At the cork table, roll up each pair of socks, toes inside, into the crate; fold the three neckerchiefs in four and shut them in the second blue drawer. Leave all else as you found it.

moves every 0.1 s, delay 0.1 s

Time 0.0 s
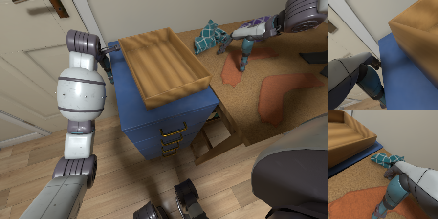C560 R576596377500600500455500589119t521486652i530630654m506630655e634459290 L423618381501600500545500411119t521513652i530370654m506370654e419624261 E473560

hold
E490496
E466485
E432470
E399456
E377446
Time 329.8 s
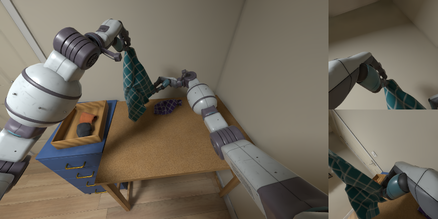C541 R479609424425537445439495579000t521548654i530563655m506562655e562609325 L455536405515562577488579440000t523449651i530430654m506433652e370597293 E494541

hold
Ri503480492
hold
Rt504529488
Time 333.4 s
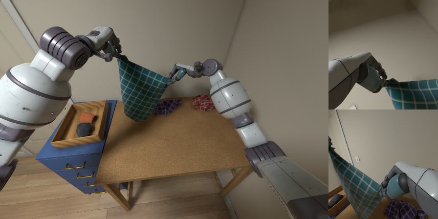C541 R505589420431572496467474591000t520550654i530562654m507561653e597615310 L443544403509571570492570429000t523449651i530430654m506433652e365595288 E494541

R515478493509508494500 L496513501498498501500
R514477493509508493500m500493497 L496513501498498500500
R512476492509508493500 L497513501497498500500e497501496
R511477492509508493500 L497513501497498500500
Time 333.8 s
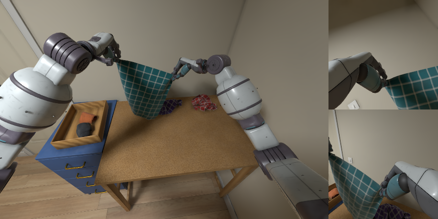C541 R511581417438577513475465590000t520550654i530562654m507560653e603613307 L441550403507574567493568427000t523449651i530430654m506434652e364597287 E494541

R510479492508508493500 L499513500497498501500
R509480493508509493500 L500513500497499501500
R508479493509509494500 L502511501497499501500t502481492
R506480493509508494500 L502511502497498500500
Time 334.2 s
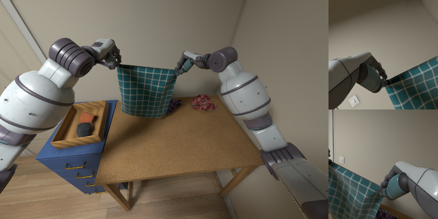C541 R516572415448580530482456588000t520550654i530562654m506560653e607611306 L441555403505576564494565424000t522448651i530430654m506436651e364597286 E494541

R506480493509508493500 L503511501497498500500
R505481493509508493500 L504510501497498500500
R504485494507507494500 L504507501
R502490496505505496500 L503506501
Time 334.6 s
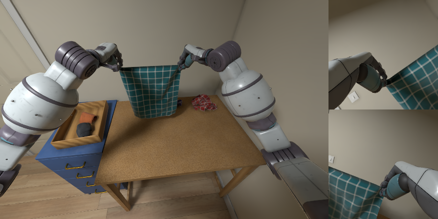C541 R519564413460580545488446583000t520550654i530562654m506560653e608610307 L442560404503579561496561421000t522448651i530430654m506436651e366599287 E494541

L501503500499500501500
R500499500
hold
hold
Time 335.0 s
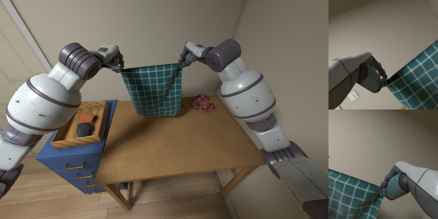C541 R520561412465579551489443581000t520550654i530562654m506560653e608610307 L442561404502580560496560420000t522448651i530430654m506436651e367599288 E494541

hold
L500500500
hold
hold
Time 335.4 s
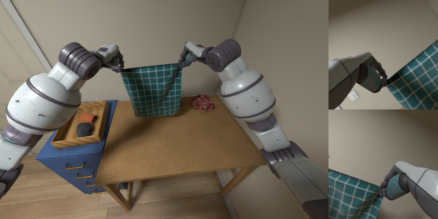C541 R520561412465579551489443581000t520550654i530562654m506560653e608610307 L442561404502580560496560420000t522448651i530430654m506436651e367599288 E494541

hold
hold
hold
hold
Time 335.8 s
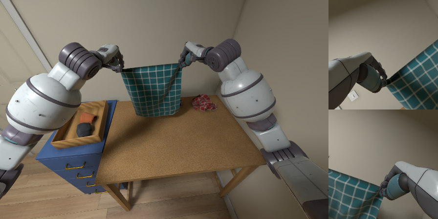C541 R520561412465579551489443581000t520550654i530562654m506560653e608610307 L442561404502580560496560420000t522448651i530430654m506436651e367599288 E494541

hold
hold
hold
hold
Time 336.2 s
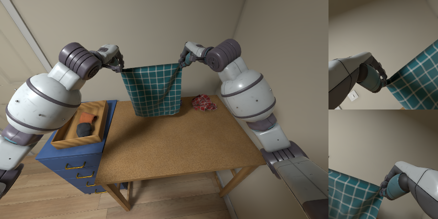C541 R520561412465579551489443581000t520550654i530562655m506560653e608610307 L442561404502580560496560420000t522448651i530430654m506436651e367599288 E494541

hold
hold
hold
hold
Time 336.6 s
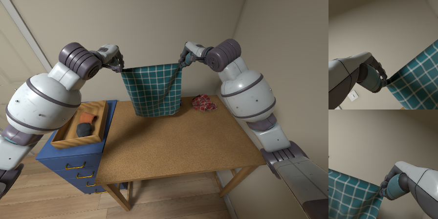C541 R520561412465579551489443581000t520550654i530562655m506560653e608610307 L442561404502580560496560420000t522448651i530430654m506436651e367599288 E494541

hold
hold
hold
hold
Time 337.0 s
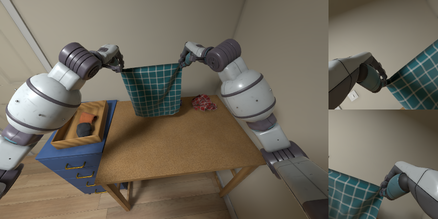C541 R520561412465579551489443581000t520550654i530562655m506560653e608610307 L442561404502580560496560420000t522448651i530430654m506436651e367599288 E494541

hold
hold
hold
hold
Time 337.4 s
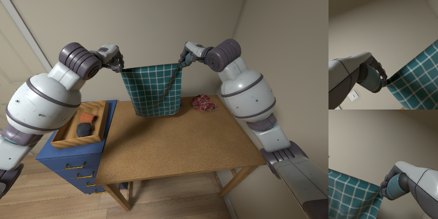C541 R520561412465579551489443581000t520550654i530562655m506560653e608610307 L442561404502580560496560420000t522448651i530430654m506436651e367599288 E494541

hold
hold
hold
hold
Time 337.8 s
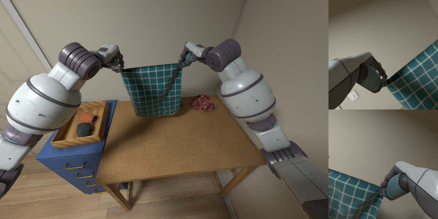C541 R520561412465579551489443581000t520550654i530562655m506560653e608610307 L442561404502580560496560420000t522448651i530430654m506436651e367599288 E494541

hold
hold
hold
hold
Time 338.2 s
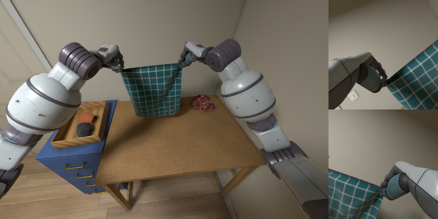C541 R520561412465579551489443581000t520550654i530562655m506560653e608610307 L442561404502580560496560420000t522448651i530430654m506436651e367599288 E494541

hold
hold
hold
R498506498499500500500 L497507499499500499500
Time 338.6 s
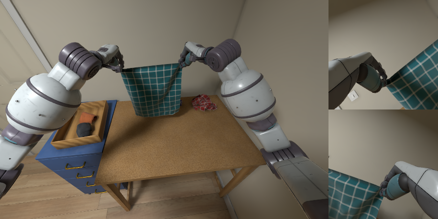C541 R520561412465579551489443581000t520550654i530562655m506560653e608610307 L442561404502580560496560420000t522448651i530430654m506436651e367599288 E494541

R495514497497500499500 L494514497497500499500
R491522495495500499500 L491521495495500499500
R489523494494500499500 L489523494494500500500
R490525492493500499500 L489527493493500500500
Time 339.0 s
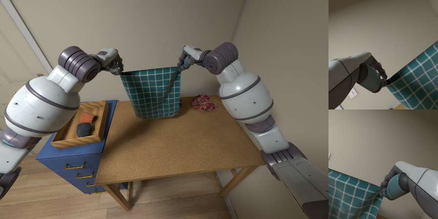C541 R518566411465581548489446583000t520550654i530562655m506560653e607612306 L440566403503582557497557418000t522448651i530430654m506436651e365600285 E494541

R492525492493500499500 L491526492493500499500
R495525491494500499500 L495524491493500499500e493502489
R498524491494500499500 L498523491494500499500e494502491
R500522490494500499500 L500522491494500500500e496502493
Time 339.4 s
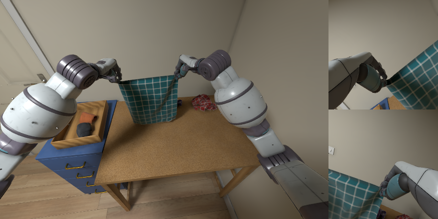C541 R514577407466585540488454588000t520550654i530562655m506560653e606615304 L437577399504587549497549413000t522448651i530430654m506436651e362602280 E494541

R501522490493500499500 L501523490494500500500e497504493
R502522488493500499500 L501522489494500499500
R502522488494500500500 L501523488493500499500
R502522487494500500500e507504490 L501522487493500499500
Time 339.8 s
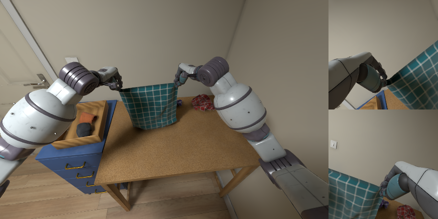C541 R515586403467589532488462592000t520550654i530562655m506560653e607617301 L437586395505591542498542409000t522448651i530430654m506436651e361603276 E494541

R502522486494500499500 L501521486494500500500
R502521485494500499500 L502521485494500500500
R501521484493500499500 L502521484494500500500
R502521483493500499500 L502521483493500499500
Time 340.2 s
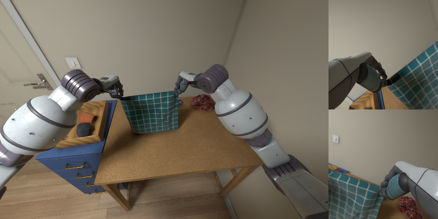C541 R515595397467591525488469594000t520550654i530562655m506560653e610619297 L438595389505594534498534406000t522448651i530430654m506436651e360605273 E494541

R502521483494500499500 L501521483493500499500
R502521482494500499500 L501520482494500499500
R502520481493500499500 L502520481494500500500
R502519480493500499500 L502519480494500500500
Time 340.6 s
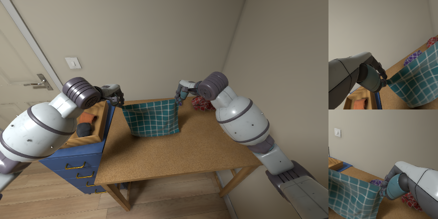C541 R516604389468593517488478597000t520550653i530562655m506560653e612622292 L438604382506596526498526403000t522448651i530430654m506436651e358607269 E494541

R502519479494500499500 L502520479493500499500
R503519478494500499500 L503520478493500499500
R503519478493500499500 L503518477494500499500e494500489
R503518477493500499500 L503518477494500500500
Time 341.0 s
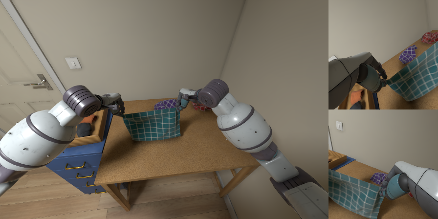C541 R517612380469595509487486598000t520550653i530562655m506560654e614624287 L439612373507598517498517402000t522448651i530430654m506436651e357609264 E494541

R502518476493500499500 L502517476494500500500
R503517475494500499500 L502518475493500499500
R503517474494500499500 L502518473493500499500
R503516473494500499500 L503516473494500499500
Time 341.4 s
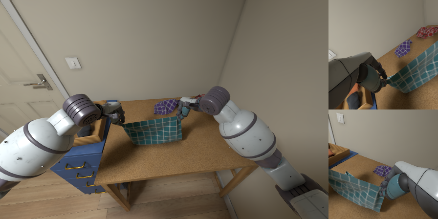C541 R518619370470595501488495599000t520551653i530563655m506560654e617626281 L440619362508599509499509400000t522448651i530430654m506436651e354609259 E494541

R503516472493500499500 L504516472494500500500
R503516472493500499500 L504515471493500500500
R503515472494500499500 L503515472493500499500
R503512477495500500500 L502511477495500499500
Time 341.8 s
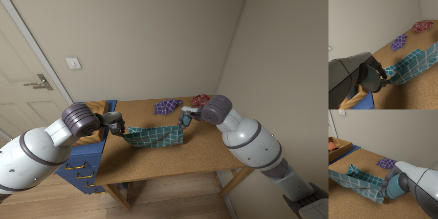C541 R519626359471595493488504599000t520551653i530563655m506560654e620627275 L442626351508600501499501400000t522448651i530430654m506436651e352610253 E494541

R502508483496500500500 L501508483496500500500
R501504491 L501504491
hold
hold
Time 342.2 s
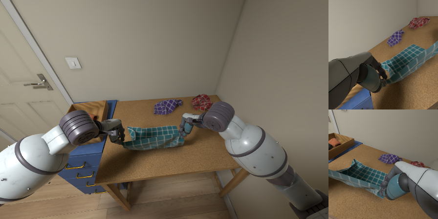C541 R520629351471595488488508599000t520551653i530563655m506560654e623628270 L442629343509599496499496400000t522448651i530430654m506436651e351610250 E494541

hold
hold
R500500500
hold
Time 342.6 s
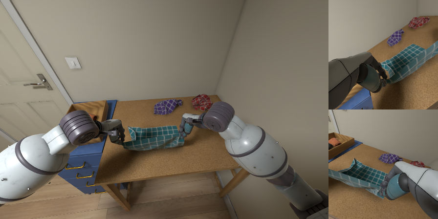C541 R520630351471595488488509599000t520551653i530563655m506560654e623628270 L442630343509599495499495400000t522448651i530430654m506436651e351610249 E494541

L500500500
hold
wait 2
Re492507497
Re482517494
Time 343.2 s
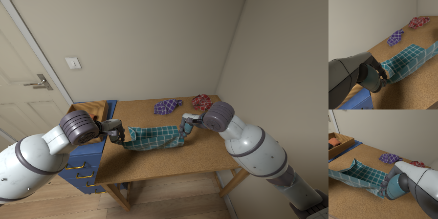C541 R520630351471595488488509599000t520551653i530563655m506560654e623628270 L442630343509599495499495400000t522448651i530430654m506436651e351610249 E494541

Re475523492
Re473524492
Re476519493
hold
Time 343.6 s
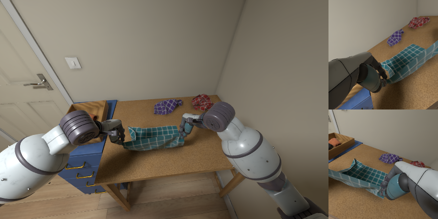C541 R520629351471595488488509599000t520551653i530563655m506560654e614636267 L443629343509599495499495400000t522448651i530430654m506436651e351610249 E494541

hold
hold
hold
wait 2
R500505495 L500505495
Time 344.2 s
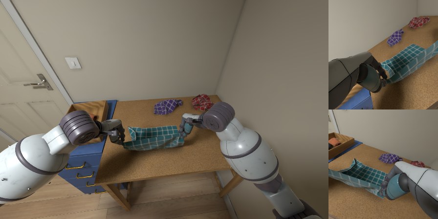C541 R520630351471595488488509599000t520551653i530563655m506560654e611639266 L442630343509599495499495400000t522448651i530430654m506436651e351610249 E494541

R501511491 L501510490501500500500
R502517485501500500500 L501516485
R502518482 L501519482502500500500
R501520481501500500500 L502521481
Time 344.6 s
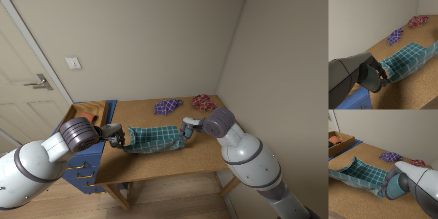C541 R520635347471595489488508599000t520551653i530563655m506560654e612640261 L443634339509600496499496400000t522448651i530430654m506436651e350611245 E494541

R501521481501500500500 L501521481502500500500
R502522482502500500500 L501521482
R502522481 L502521481501501500500e494497479
R502521481501500500500 L502521481501501500500
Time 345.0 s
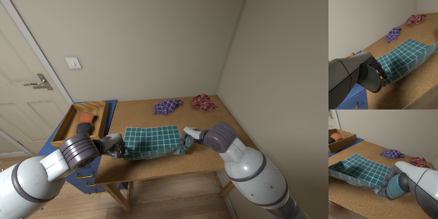C541 R521643340471595491488506599000t520551653i530563655m506560654e615641249 L443643331509600498499499400000t522448651i530430654m506436651e348611236 E494541

R501521481501499500500 L501521481502500500500
R501522481502499500500 L501522481
R502521482 L501521481501500501500
R502521481501500500500 L501520481501500501500
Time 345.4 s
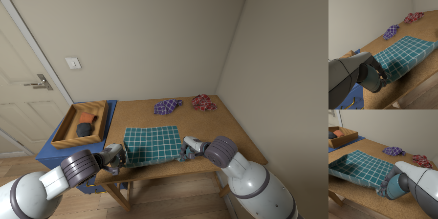C541 R521652332471595493487504599000t520551653i530563655m506560654e618641237 L444652324509600500499501400000t522448651i530430654m506436651e347611227 E494541

R502522482501501500500 L502521481502500500500
R502522481 L501521481
R502521481502500500500 L501521481502501500500
R502521481 L501521482
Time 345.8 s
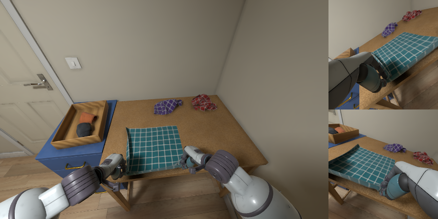C541 R522660325471595494488502599000t520551653i530563655m506560654e620641224 L444660317509600503499503400000t522448651i530430654m506436651e346611219 E494541

R501521482502500500500 L502521482501500500500
R501517486 L501517485501500500500
R501512490 L500512489e499498491
R501506495 L500506495e498498497
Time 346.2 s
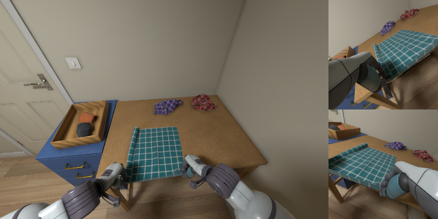C541 R523668318471596497487500599000t520551653i530563655m506560654e621639213 L445668310509600505498505400000t522448651i530430654m506436651e346611212 E494541

Le499499500
hold
R500500500
hold
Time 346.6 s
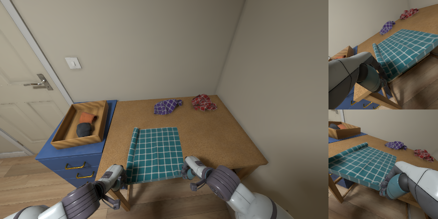C541 R523669317471596497487500599000t520551653i530563655m506560654e621638211 L445669309509600505498505400000t522448651i530430654m506436651e345610211 E494541

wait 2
Lt502482493i499516494
Lt501491497i499510497m500497501
Lt500504501i499500500m500492503
Lt500509502i499496500m500490503
Lt500510502
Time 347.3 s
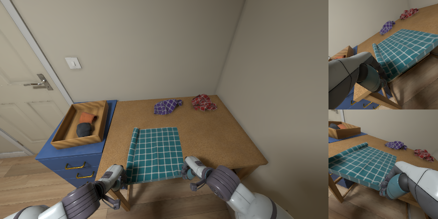C541 R523669317471596497487500599000t520551653i530563655m506560654e621638211 L445669309509600505498505400000t521450652i530430654m506432653e346610211 E494541

Li500495500
Lm500498501
Lt500504500i500496500m500496500
Lt500503500
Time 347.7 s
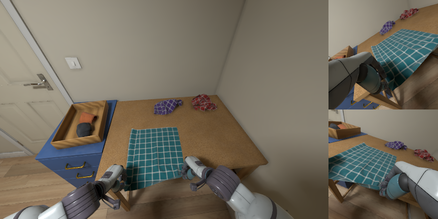C541 R523669317471596497487500599000t520551653i530563655m506560654e621638211 L445669309509600504498505400013t521459653i530425654m506426654e345610211 E494541

hold
Lt500502500i500498500m500498500
Lt500504500i500497500m500497500
hold
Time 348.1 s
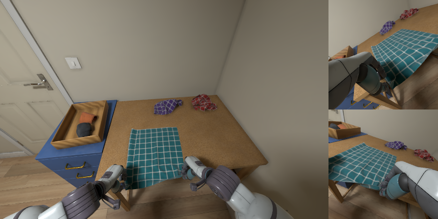C541 R523669317471596497487500599000t520551653i530563655m506560654e621638211 L445669309509600504498505400019t521462653i530422654m506422654e346610211 E494541

hold
L499498500t500502500i500498500m500498500
L497493499t500503500i500496500m500496500
L492485499i500497500
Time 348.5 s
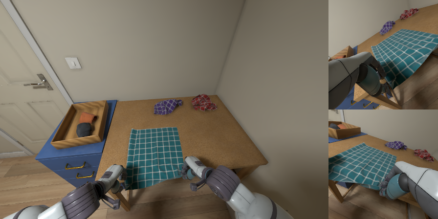C541 R523669317471596497487500599000t520551653i530563655m506560654e621638211 L444668309509600504498505400026t521465653i530419654m506419654e345610211 E494541

L487474499t500505500i500495500m500495500
L484469501500502500500
L487476503500505501500
L493489503
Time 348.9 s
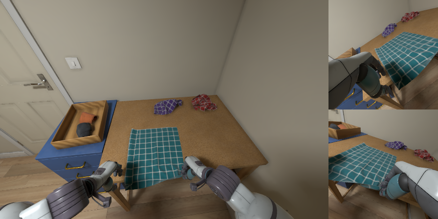C541 R523669317471596497487500599000t520551653i530563655m506560654e621638211 L439658309509600505496505400035t521470653i530414654m506414654e340601212 E494541

hold
L500500500500501500500
hold
hold
